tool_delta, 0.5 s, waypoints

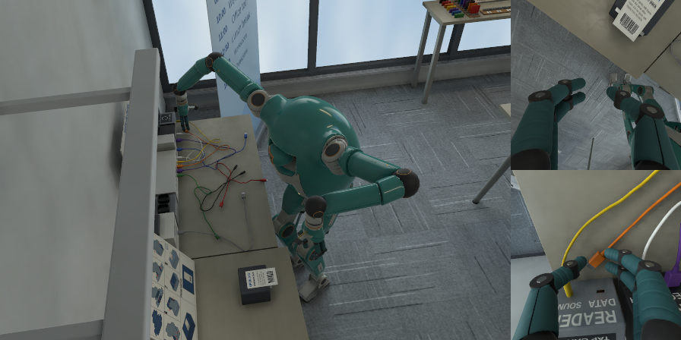R -451 1526 1984, 1 100 -2, 8 -2 -100, 26, tips 0 -22 145, 12 20 146, -12 21 147. L 131 1326 983, -4 100 4, -62 -5 78, 30, tips 0 24 145, 12 -23 146, -12 -23 146. Base. Camera 2312, -3 69 73, 100 5 0

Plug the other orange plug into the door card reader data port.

R495503501493498536499t500501500i500500500m500500500 L500500500500500500499t500500500i500500500m500499500 B500500500
